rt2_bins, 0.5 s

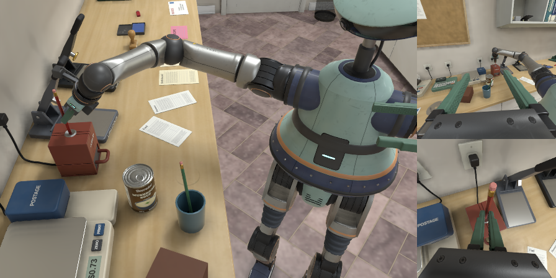R 389 -699 204, 6 -65 -76, -100 -10 0, 8. L 315 67 430, 24 -97 -7, -97 -24 5, 80. Camera 879 0 847, -64 -33 -69, -45 89 0

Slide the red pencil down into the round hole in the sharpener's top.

0 128 128 118 128 128 128 255 128 128 128 128 128 128 0
